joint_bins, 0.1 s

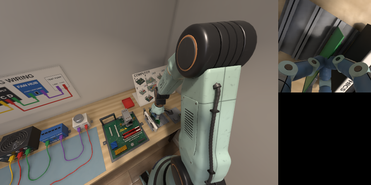R joints 20 16 133 5 25 -115, 313 -118 70, 0 0 -100, 0 100 0, 0, tips 0 -7 146, 5 4 145, -5 4 146. Torso joints 292. Base. Camera 43 172 697, 63 -33 -70, -47 -88 0

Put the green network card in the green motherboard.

128 126 128 128 130 128 73 128 128 128 128 128 128 128 128 128 128 128 128 128
